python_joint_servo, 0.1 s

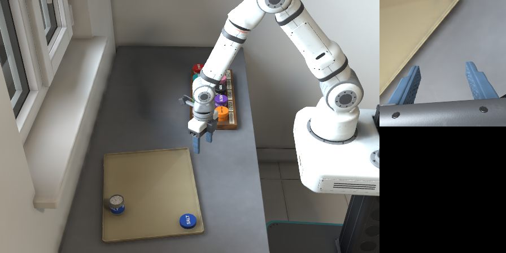R joints -3 33 124 -1 24 37, 487 25 108, -1 -1 -100, -54 -84 1, 61. Torso joints 530. Base. Camera 449 1318 1196, 5 -79 -62, -100 -7 0
arm.servo_j([-0.061, 0.569, 2.164, -0.013, 0.417, 0.644])
arm.gripper.move(0.061)
torso.move(0.530)
base.move(0.000, 0.000, 0.000)

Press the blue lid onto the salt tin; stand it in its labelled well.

arm.servo_j([-0.190, 0.588, 2.121, -0.013, 0.433, 0.756])
